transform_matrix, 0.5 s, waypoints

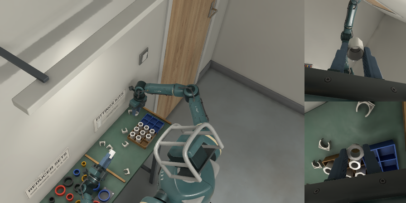R 539 -354 93, 1 15 -99, -14 -98 -15, 30. L 443 31 199, -1 -94 34, 21 33 92, 29. Base. Camera -111 683 1764, 29 -55 -78, -83 -55 8
right matrix: 0.990 -0.139 0.007 0.539 -0.139 -0.979 0.151 -0.354 -0.015 -0.151 -0.988 0.093; gripper: 0.030
left matrix: 0.978 0.210 -0.011 0.443 -0.081 0.329 -0.941 0.031 -0.194 0.921 0.339 0.199; gripper: 0.029
base: 0.000 0.000 0.000

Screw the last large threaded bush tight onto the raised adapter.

right matrix: 0.991 -0.135 0.003 0.503 -0.117 -0.850 0.513 -0.243 -0.067 -0.509 -0.858 0.139; gripper: 0.025
left matrix: 0.978 0.208 -0.010 0.444 -0.080 0.332 -0.940 0.031 -0.192 0.920 0.341 0.199; gripper: 0.025
